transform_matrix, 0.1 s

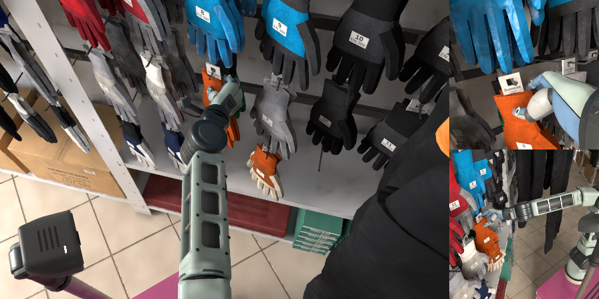R 587 455 601, 14 83 -55, 96 2 27, 19, tips 13 22 104, 17 54 105, 4 53 104, -10 52 101, -23 54 91. Camera 316 -74 1346, 23 43 -87, 86 -50 -2
matrix: -0.229 0.964 0.136 0.587 0.563 0.017 0.827 0.455 0.794 0.266 -0.546 0.601; gripper: 0.019; thumb: 0.013 0.022 0.104; index: 0.017 0.054 0.105; middle: 0.004 0.053 0.104; ring: -0.010 0.052 0.101; little: -0.023 0.054 0.091

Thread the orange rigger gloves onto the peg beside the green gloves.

matrix: -0.227 0.964 0.135 0.587 0.561 0.016 0.828 0.449 0.796 0.264 -0.545 0.602; gripper: 0.042; thumb: 0.013 0.007 0.104; index: 0.017 0.070 0.105; middle: 0.004 0.069 0.105; ring: -0.010 0.069 0.102; little: -0.025 0.072 0.092
